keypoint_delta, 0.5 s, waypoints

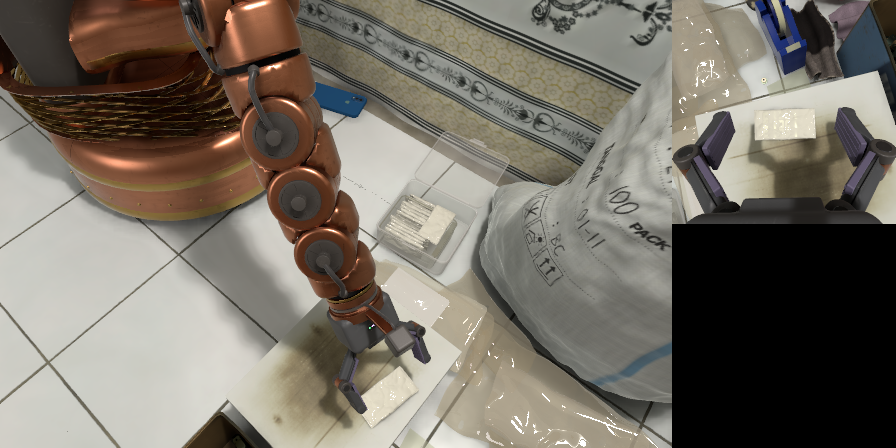R 75 631 173, 38 77 -52, -81 0 -59, 96. Camera 847, 0 83 56, 100 0 0

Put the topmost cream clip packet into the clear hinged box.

R503569498500500500501500499
